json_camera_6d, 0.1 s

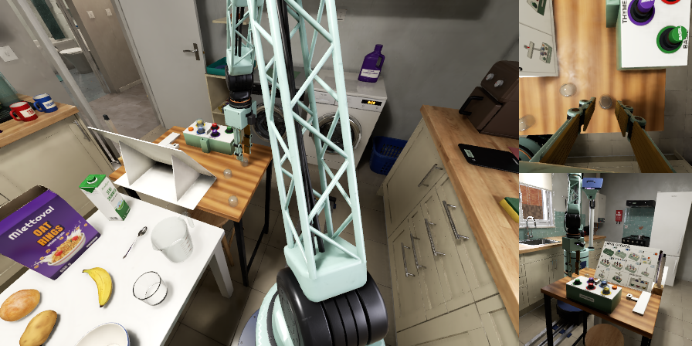R -75 -97 955, 0 73 69, 51 -59 63, 51. Base. Camera 659, 0 -73 -69
{"arm": {"position": [-0.075, -0.097, 0.955], "rotation": [-0.862, -0.349, 0.367, 0.506, -0.593, 0.626], "gripper": 0.051}, "base": [0.000, 0.000, 0.000]}

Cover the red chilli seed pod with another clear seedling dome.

{"arm": {"position": [-0.075, -0.088, 0.963], "rotation": [-0.862, -0.349, 0.368, 0.507, -0.594, 0.625], "gripper": 0.051}, "base": [0.000, 0.000, 0.000]}
